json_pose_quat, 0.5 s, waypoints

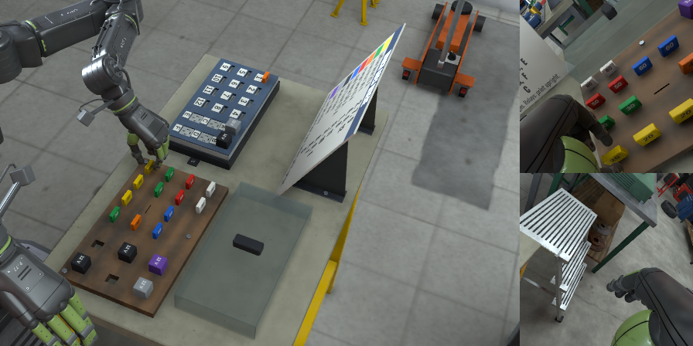R 597 -273 282, 0 0 -100, 100 0 0, 96, tips 15 -12 123, 21 106 124, 4 106 125, -13 107 122, -28 104 102. L 407 241 29, 0 0 -100, -100 -7 1, 12, tips 15 -27 124, 15 -64 126, 6 -44 74, -10 -41 66, -22 -39 59. Camera 1019 -614 1138, -26 63 -73, 89 45 7
{"right": {"position": [0.597, -0.273, 0.282], "rotation": [0.000, -0.707, -0.707, 0.001], "gripper": 0.096, "thumb": [0.015, -0.012, 0.123], "index": [0.021, 0.106, 0.124], "middle": [0.004, 0.106, 0.125], "ring": [-0.013, 0.107, 0.122], "little": [-0.028, 0.104, 0.102]}, "left": {"position": [0.407, 0.241, 0.029], "rotation": [0.003, 0.732, -0.681, -0.001], "gripper": 0.012, "thumb": [0.015, -0.027, 0.124], "index": [0.015, -0.064, 0.126], "middle": [0.006, -0.044, 0.074], "ring": [-0.010, -0.041, 0.066], "little": [-0.022, -0.039, 0.059]}}

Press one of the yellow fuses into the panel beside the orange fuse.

{"right": {"rotation": [0.001, -0.707, -0.707, 0.001]}, "left": {"position": [0.407, 0.242, 0.024], "rotation": [0.003, 0.733, -0.681, -0.001], "gripper": 0.000, "thumb": [0.015, -0.034, 0.124], "index": [0.017, -0.053, 0.126], "middle": [0.006, -0.044, 0.073], "ring": [-0.010, -0.041, 0.065], "little": [-0.021, -0.039, 0.059]}}
